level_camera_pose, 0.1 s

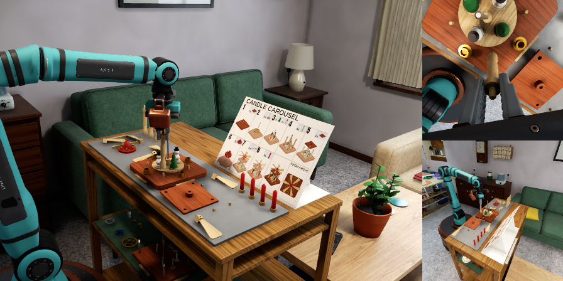R -146 489 1272, 0 100 0, 100 0 -3, 18. Base. Camera 675, 1 36 93, 100 -4 0
R464622568500600500600500497018 B500500500

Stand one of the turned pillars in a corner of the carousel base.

R464626568500600500600500497007
